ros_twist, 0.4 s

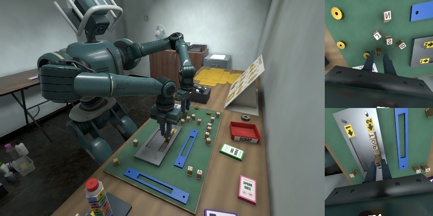R 474 -116 90, 0 1 -100, 100 1 0, 16. L 472 138 70, 0 0 -100, -37 -93 0, 26. Base. Camera 697 -571 511, -40 77 -51, 89 45 -2

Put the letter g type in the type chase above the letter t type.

right_twist: {linear: {x: -0.002, y: -0.001, z: -0.008}, angular: {x: 0.00, y: -0.05, z: 0.02}}
right_gripper: {position: 0.000}
left_twist: {linear: {x: 0.000, y: 0.000, z: -0.005}, angular: {x: 0.00, y: 0.00, z: 0.00}}
left_gripper: {position: 0.026}
cmd_vel: {linear: {x: 0.000, y: 0.000}, angular: {z: 0.000}}
